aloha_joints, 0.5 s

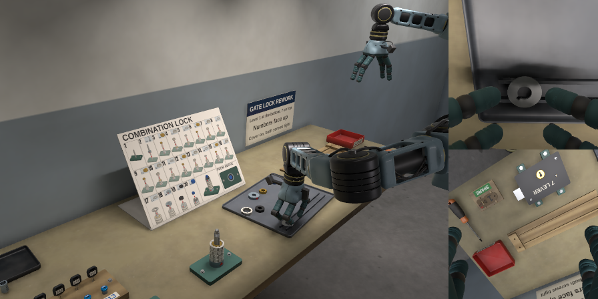R joints 146 32 -125 82 134 -98 -26, 471 -198 379, 0 0 -100, 44 90 0, 112, tips 19 -66 131, 19 66 131, -19 66 131, -19 -66 131. L joints 79 79 -96 115 -99 76 -44, 400 343 25, 0 0 -100, 14 -99 0, 34, tips 19 25 109, 19 -25 110, -19 -25 110, -19 25 110. Torso joints 656. Base. Camera -143 1153 660, 66 -64 -39, -69 -72 2
[1.373, 1.377, -1.670, 2.014, -1.736, 1.322, -0.774, 0.30, 0.019, 0.025, 0.109, 0.019, -0.025, 0.110, -0.019, -0.025, 0.110, -0.019, 0.025, 0.110, 2.550, 0.566, -2.189, 1.423, 2.337, -1.715, -0.457, 1.00, 0.019, -0.066, 0.131, 0.019, 0.066, 0.131, -0.019, 0.066, 0.131, -0.019, -0.066, 0.131, 0.656, 0.000, 0.000, 0.000]

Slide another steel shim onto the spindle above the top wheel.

[1.330, 1.335, -1.689, 1.963, -1.767, 1.267, -0.773, 0.30, 0.019, 0.024, 0.109, 0.019, -0.025, 0.110, -0.019, -0.026, 0.110, -0.019, 0.025, 0.110, 2.551, 0.567, -2.189, 1.425, 2.337, -1.715, -0.456, 1.00, 0.019, -0.066, 0.131, 0.019, 0.066, 0.131, -0.019, 0.066, 0.131, -0.019, -0.066, 0.131, 0.656, 0.000, 0.000, 0.000]
